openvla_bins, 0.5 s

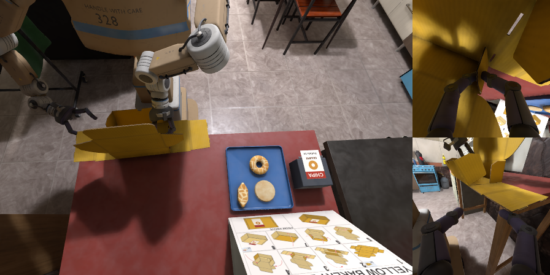R -533 -56 873, 91 42 1, -38 85 -36, 68, tips 0 -43 146, 0 42 147. L -170 7 784, -3 84 55, 85 -27 46, 0, tips 0 6 144, 0 -7 146. Base. Camera 800, 5 -37 -93

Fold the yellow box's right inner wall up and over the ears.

132 115 95 122 118 128 149 128 125 128 128 130 128 128 128 130 128 128 128 0 128 128 128 128 128 128 128 128 128
